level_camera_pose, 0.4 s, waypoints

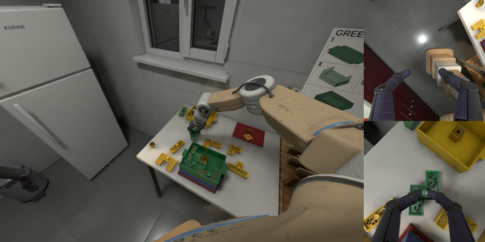R 84 600 553, -4 91 40, 99 -1 13, 9, tips 0 -13 146, 0 13 146. L -379 311 93, 0 100 0, 90 0 44, 59, tips 0 38 146, 0 -38 146. Base. Head -26 43. Camera 1477, 0 68 73, 100 0 0
R521650388496591540599499513009t500500500i500500500 L405578273500600500590500544059t500500500i500500500 B500500500 E500500

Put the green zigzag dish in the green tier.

R532634372507591541600493500000t500513494i500481492 L405578273500600500590500544060
